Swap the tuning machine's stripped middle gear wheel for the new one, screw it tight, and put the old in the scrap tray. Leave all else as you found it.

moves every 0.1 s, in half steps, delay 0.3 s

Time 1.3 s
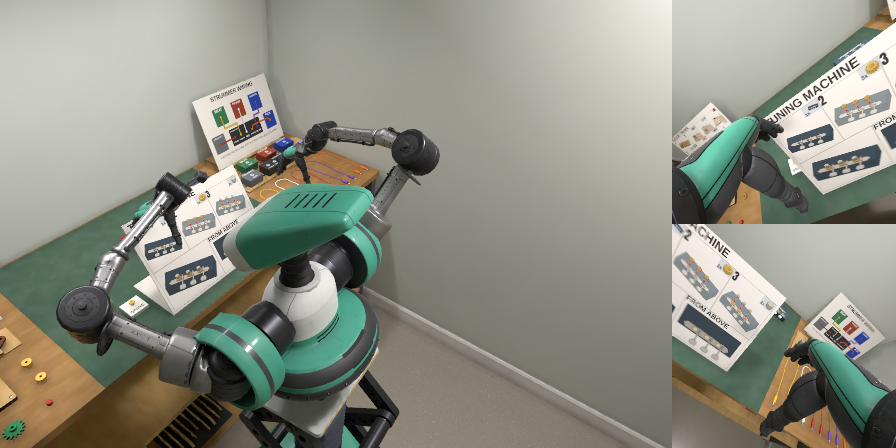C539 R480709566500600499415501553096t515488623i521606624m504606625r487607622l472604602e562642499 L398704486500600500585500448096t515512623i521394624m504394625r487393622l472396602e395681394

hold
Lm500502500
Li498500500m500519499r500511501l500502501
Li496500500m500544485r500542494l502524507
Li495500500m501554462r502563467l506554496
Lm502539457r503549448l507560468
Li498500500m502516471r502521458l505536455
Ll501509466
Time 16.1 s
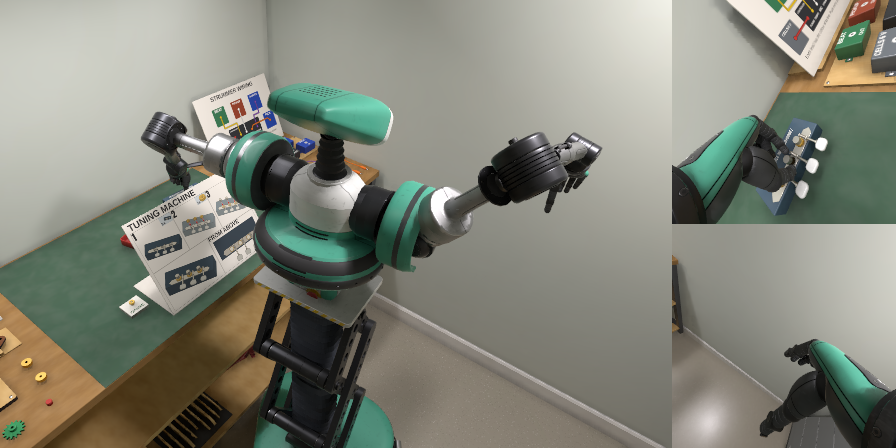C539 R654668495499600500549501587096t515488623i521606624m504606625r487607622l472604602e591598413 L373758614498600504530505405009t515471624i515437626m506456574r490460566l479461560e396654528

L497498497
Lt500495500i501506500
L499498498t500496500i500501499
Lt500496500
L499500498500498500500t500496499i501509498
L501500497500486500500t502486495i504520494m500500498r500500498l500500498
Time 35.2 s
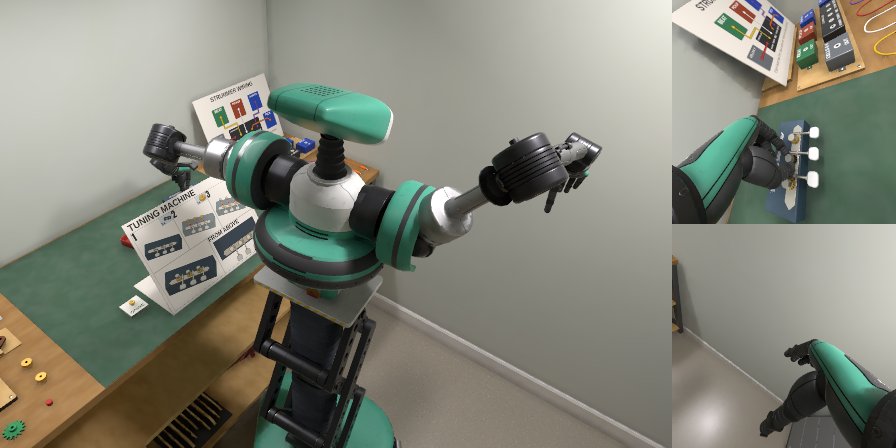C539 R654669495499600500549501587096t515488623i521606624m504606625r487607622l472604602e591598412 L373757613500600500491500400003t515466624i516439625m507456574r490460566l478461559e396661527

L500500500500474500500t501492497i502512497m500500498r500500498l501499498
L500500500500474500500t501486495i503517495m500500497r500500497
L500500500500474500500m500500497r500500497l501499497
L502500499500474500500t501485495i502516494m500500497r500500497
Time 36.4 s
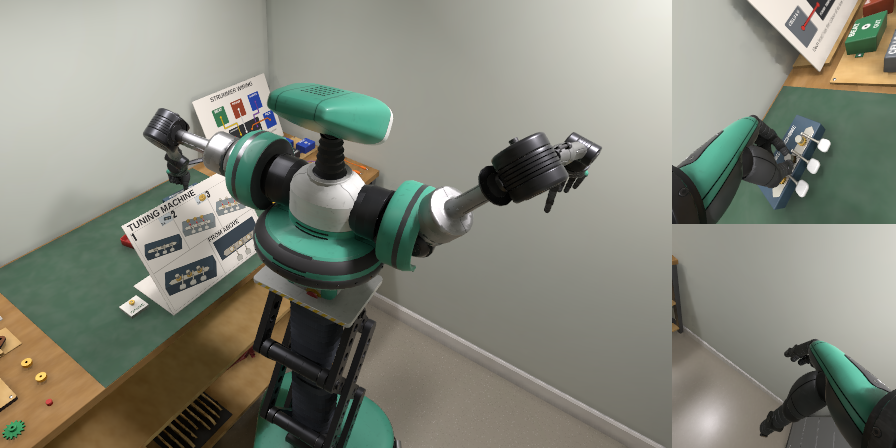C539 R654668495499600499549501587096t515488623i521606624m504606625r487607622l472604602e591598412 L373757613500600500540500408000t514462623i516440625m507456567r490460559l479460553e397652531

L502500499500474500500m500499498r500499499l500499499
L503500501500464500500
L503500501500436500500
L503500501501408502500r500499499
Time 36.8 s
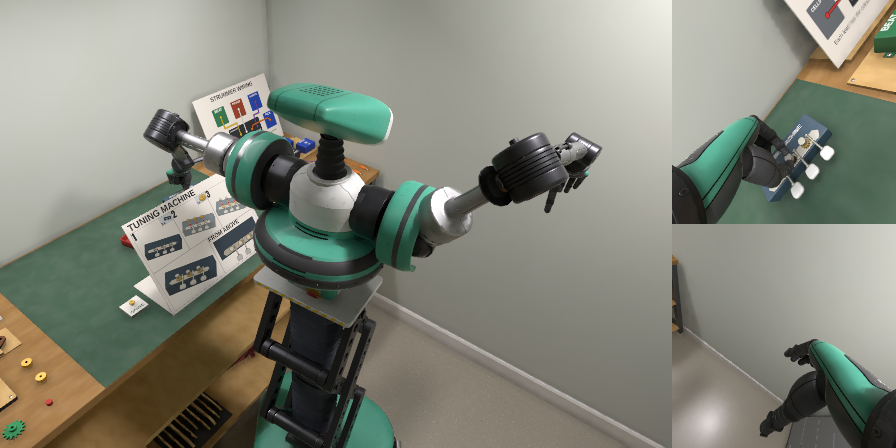C539 R654668495499600500549501587096t515488623i521606624m504606625r487607622l472604602e591598412 L373757613500600500559500419000t515462623i516440625m507455563r490459557l478458551e397653531

L503500501499396503500
L503500501498394501500
L502502504498394501500
L501500502498400501500
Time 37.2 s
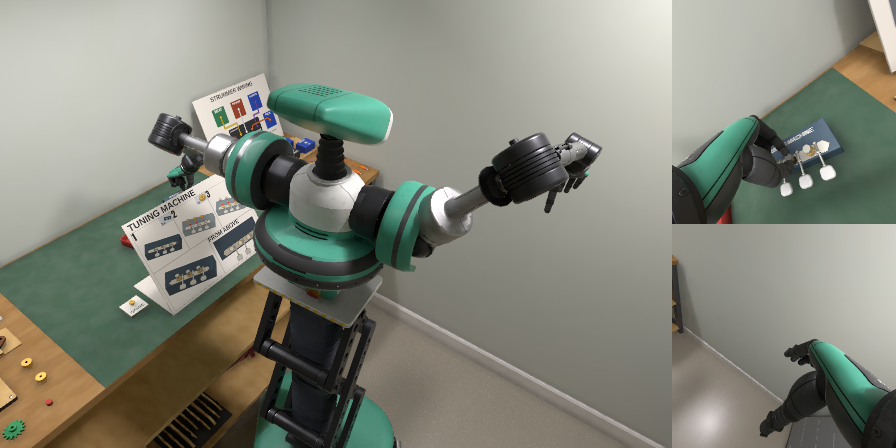C539 R654668495499600500549501587096t515488623i521606624m504606625r487607622l472604602e591598412 L373757613500600501590500456000t515463623i516441625m507455562r490458556l478458551e399656533

L503500501500420500500
L503502501500440500500
L501500502500448500500
L501500502498454501500
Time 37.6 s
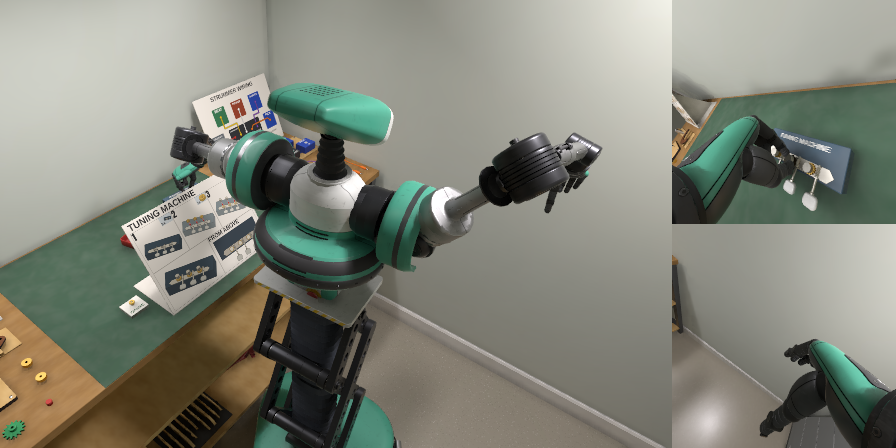C539 R654669495499600500549501587096t515488623i521606624m504606625r487607622l472604602e591598412 L373757613500600500596500527000t515463623i516441625m507455562r490457556l478458551e407669543

L502500499498470501500
hold
hold
hold
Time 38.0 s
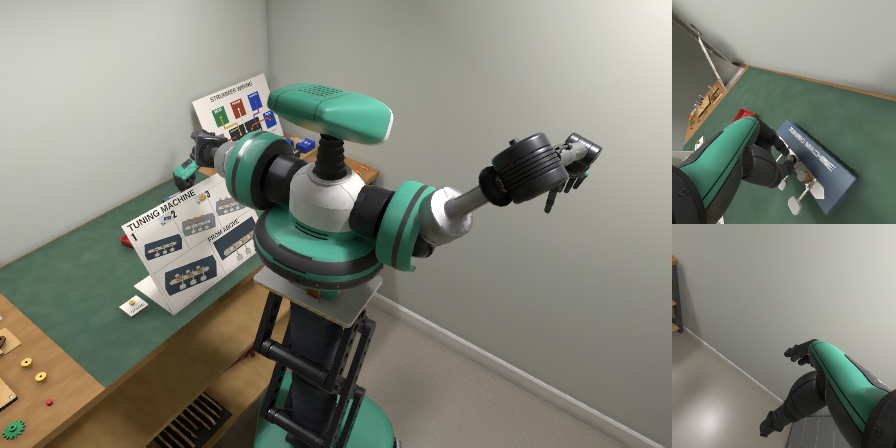C539 R654668495499600500549501587096t515488623i521606624m504606625r487607622l472604602e591598412 L373757613500600500581500559000t515463623i516441625m507455562r490457556l478458551e420679552

L500500500500504500500t502489496i502511496
L501500502500512500500t501496499i501504499
L499500503500530500500t500501500i500499500
L498500501502550499500t500502500i500499500
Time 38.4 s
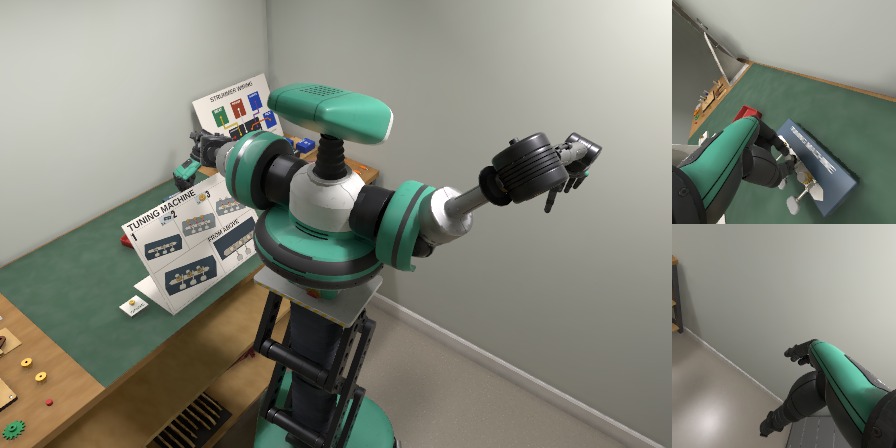C539 R654668495499600500549501587096t515488623i521606624m504606625r487607622l472604602e591598412 L374757613500600500580500560000t516463624i516441625m507455562r490457556l478458551e423680554

L499500498501562497500t500502500i500499500
L499500498499574498500t500502500
L499500498499586498500
L501498497499594498500
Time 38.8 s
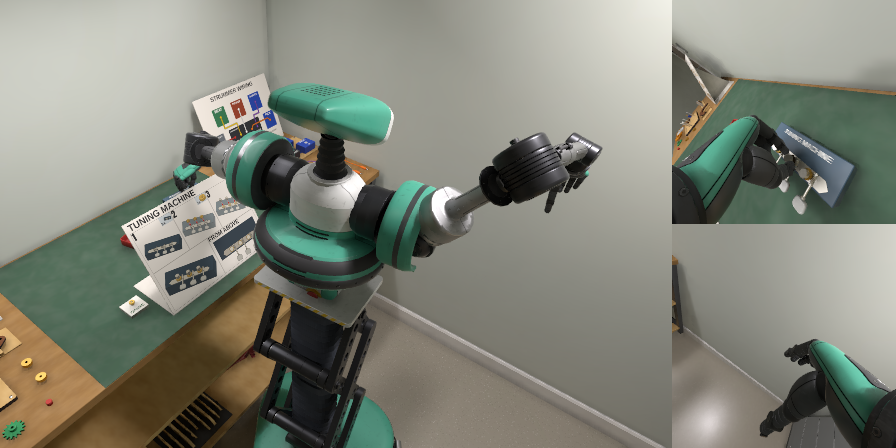C539 R654669495499600500549501587096t515488623i521606624m504606625r487607622l472604602e591598412 L373757614499600500593501537003t515465624i516438625m507455562r490457556l478458551e413675548

L501498497499596498500t500502500m500501504r500500503l500502503
L499498498499596498500m500500505r500501503l500501503
L497498499501594497500l500501502
L497498499501586497500m500500502r500500502l501500502
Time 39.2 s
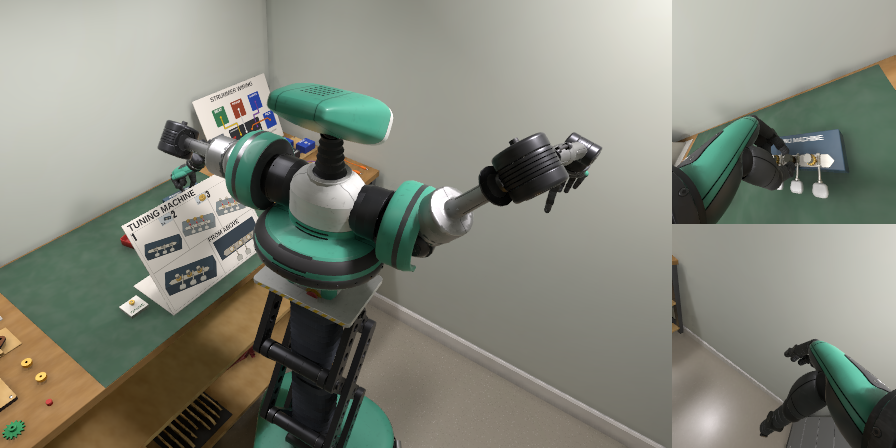C539 R654669495499600500549501587096t515488623i521606624m504606625r487607622l472604602e591598412 L373758613499600499594500467005t515467624i516438625m507455563r490457556l478459551e400659536

L497498499501576497500m500500502r500500502
L500500500499566498500
L498498501502548499500i499501499m499500502r500500502l500500501
L497498503502530499500r500501501
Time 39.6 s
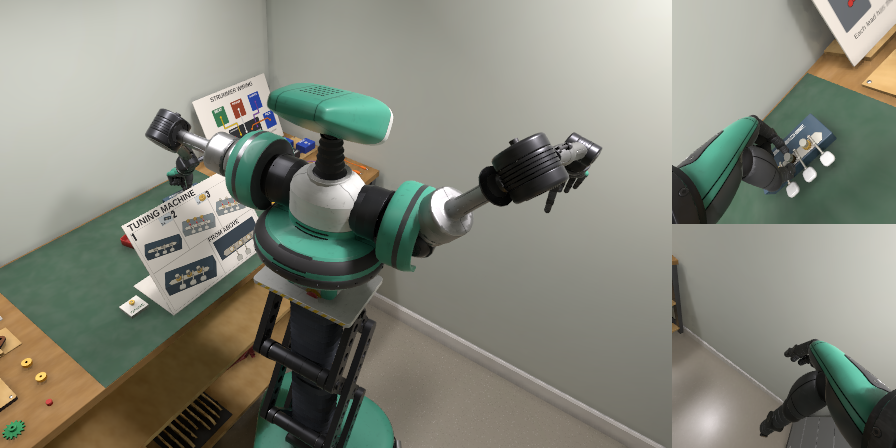C539 R654668495499600500549501587096t515488623i521606624m504606625r487607622l472604602e591598412 L373758613500600499562499422007t515468624i516437626m507455568r490458559l478459554e398653532

L496498502500522500500m500501501r500501501l500501501
L497498499500522500500i500501500r500501501
L498498501502524499500t500501500m500501501r500501502l500500501
L500498500500524500500l501500501
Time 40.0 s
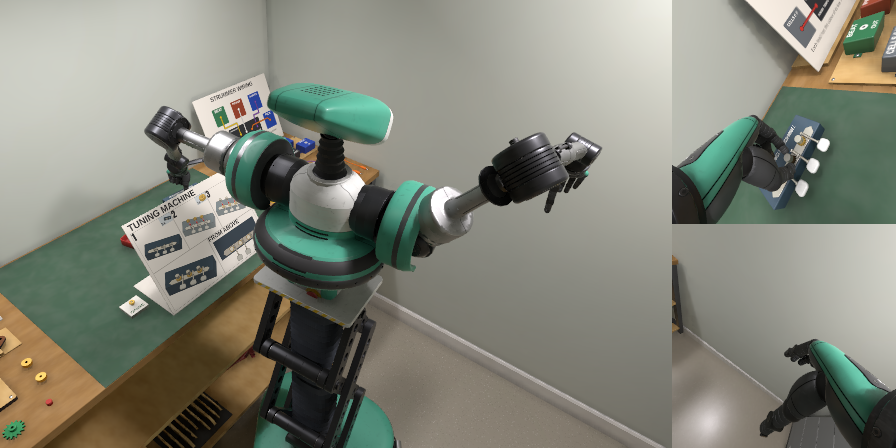C539 R654669495499600500549501587096t515488623i521606624m504606625r487607622l472604602e591598412 L373757613500600499535499406006t515468624i515437625m506455570r490459561l478459556e398651532

L502500499500522500500i500499500m500500502r500500502l500500502
L500500500500522500500m500500502
L501500502500518500500m500500502l500500501
L503498501500510500500r500500501
